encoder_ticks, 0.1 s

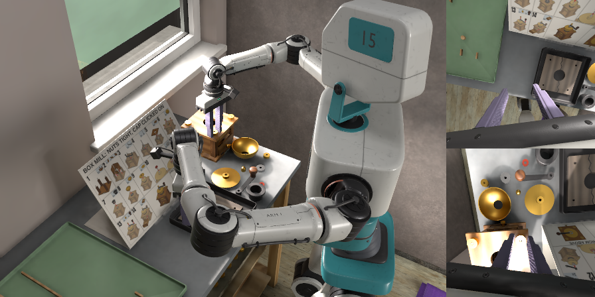R joints 90 54 -92 92 -90 88 -111, 497 -310 132, 0 0 -100, 51 86 0, 31. L joints 105 35 -99 102 -78 87 68, 450 139 197, 0 0 -100, 5 -100 0, 61. Torso joints 377. Base. Camera 140 1009 1215, 18 -74 -65, -97 -24 0
3074,2661,998,3095,1025,3046,782,31,3238,2449,924,3205,1158,3041,2825,61,377,0,0,2048

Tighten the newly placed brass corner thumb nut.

3085,2660,984,3094,1032,3042,440,31,3238,2449,926,3204,1158,3044,2825,61,376,0,0,2048
